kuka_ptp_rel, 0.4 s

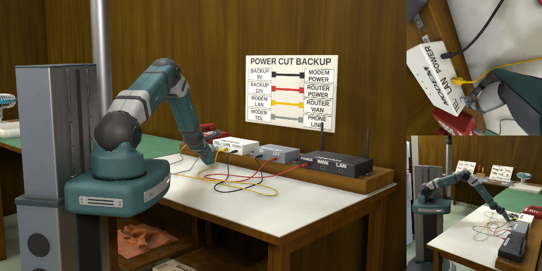R joints -86 60 80 -18 172, 130 786 60, -1 100 9, 13 9 -99, 0, tips 14 37 125, 16 58 126, 7 44 66. Torso joints 575. Base. Camera 542 -1065 453, -23 96 -17, 97 24 -1

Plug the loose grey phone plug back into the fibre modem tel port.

PTP_REL {A1 -0.09, A2 -0.12, A3 0.60, A4 -0.48, A5 0.05}
SET_thumb({thumb_x -0.1, thumb_y 2.5, thumb_z -0.5})
SET_index({index_x 0.8, index_y -3.4, index_z -1.4})
SET_middle({middle_x 0.0, middle_y 0.5, middle_z -1.5})
